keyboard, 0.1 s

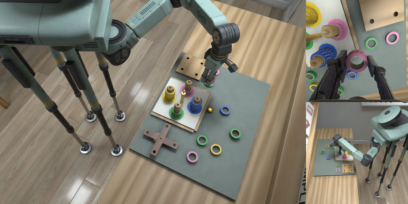R 243 818 567, 0 100 0, 67 0 74, 43. Base. Camera 1819, 0 88 48, 100 0 0

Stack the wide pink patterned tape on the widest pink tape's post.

> a12 r7 s1 e4 x4
